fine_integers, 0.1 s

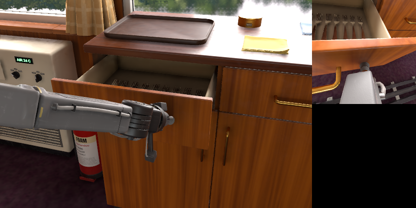R 629 342 60, 21 84 -50, 94 -3 35, 40. Camera 807 -353 525, -26 82 -50, 96 29 -2
62912,34201,6041,-15413,-18248,-12420,4000

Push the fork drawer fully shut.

62817,39055,6041,-15405,-18258,-12395,4000
